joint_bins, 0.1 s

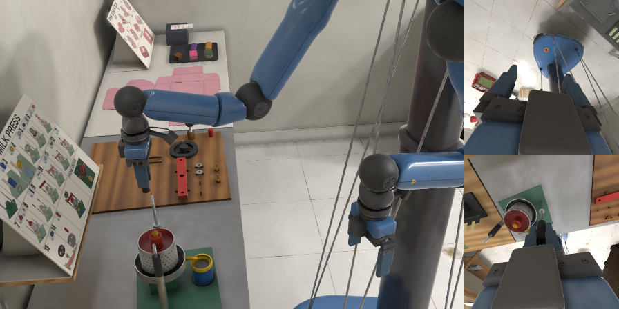R joints 0 29 82 0 -111 24, 600 -214 293, 0 0 -100, -40 -92 0, 19. L joints 0 -35 141 0 -106 0, 220 215 245, 0 0 -100, 0 -100 0, 94. Torso joints 830. Base. Camera 790 906 1115, -30 -77 -57, -92 39 -5

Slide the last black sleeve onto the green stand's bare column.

127 126 130 128 128 129 0 128 128 128 128 128 128 255 128 128 128 128
